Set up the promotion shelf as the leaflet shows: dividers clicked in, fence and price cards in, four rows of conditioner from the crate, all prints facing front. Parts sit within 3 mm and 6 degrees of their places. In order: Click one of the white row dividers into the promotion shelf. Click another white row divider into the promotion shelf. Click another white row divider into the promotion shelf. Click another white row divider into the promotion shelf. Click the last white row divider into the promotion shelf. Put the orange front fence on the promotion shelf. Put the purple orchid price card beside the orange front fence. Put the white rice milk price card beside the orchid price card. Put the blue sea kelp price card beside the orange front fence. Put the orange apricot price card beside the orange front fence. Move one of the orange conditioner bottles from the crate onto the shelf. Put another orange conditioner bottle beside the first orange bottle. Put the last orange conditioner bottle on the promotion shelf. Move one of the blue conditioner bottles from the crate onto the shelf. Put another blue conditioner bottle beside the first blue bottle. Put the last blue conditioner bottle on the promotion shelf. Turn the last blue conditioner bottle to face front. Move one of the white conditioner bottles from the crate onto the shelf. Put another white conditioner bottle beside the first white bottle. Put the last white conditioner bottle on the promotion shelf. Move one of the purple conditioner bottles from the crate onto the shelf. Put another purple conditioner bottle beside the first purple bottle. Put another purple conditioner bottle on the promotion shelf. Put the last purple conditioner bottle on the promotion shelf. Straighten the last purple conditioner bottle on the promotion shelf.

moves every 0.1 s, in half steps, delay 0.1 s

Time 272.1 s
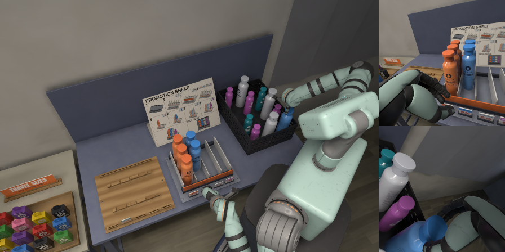C552 R631781498500600500566500575045t513510605i520568606m505568605e674694470 L523782381528582551588499453013t513473604i520448606m506448605e558769282

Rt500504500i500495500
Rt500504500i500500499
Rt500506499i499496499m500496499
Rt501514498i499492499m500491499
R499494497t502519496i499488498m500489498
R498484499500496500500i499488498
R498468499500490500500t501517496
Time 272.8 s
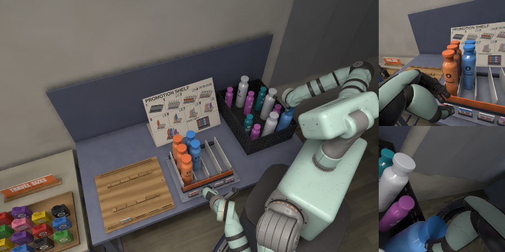C552 R631781497500600500566500575039t513514605i520565605m505566605e674693470 L523782381528582551588499453013t513473604i520448606m506448605e558769282

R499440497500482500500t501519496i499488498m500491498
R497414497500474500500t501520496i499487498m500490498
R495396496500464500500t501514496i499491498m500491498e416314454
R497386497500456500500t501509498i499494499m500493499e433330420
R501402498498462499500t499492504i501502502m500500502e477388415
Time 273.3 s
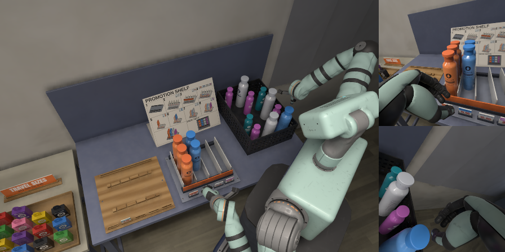C552 R631764498500600500549500587009t514533601i519552603m505556603e662661465 L523782381528582551588499453013t513473604i520448606m506448605e558769282

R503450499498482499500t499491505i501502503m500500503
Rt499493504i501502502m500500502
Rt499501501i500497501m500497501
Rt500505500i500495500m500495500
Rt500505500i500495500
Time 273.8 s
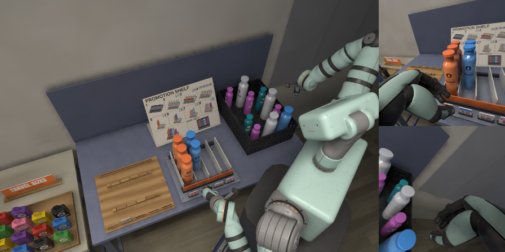C552 R631751497500600500533500594012t513528605i520552605m505553605e659646454 L523782381528582551588499453013t513473604i520448606m506448605e558769282

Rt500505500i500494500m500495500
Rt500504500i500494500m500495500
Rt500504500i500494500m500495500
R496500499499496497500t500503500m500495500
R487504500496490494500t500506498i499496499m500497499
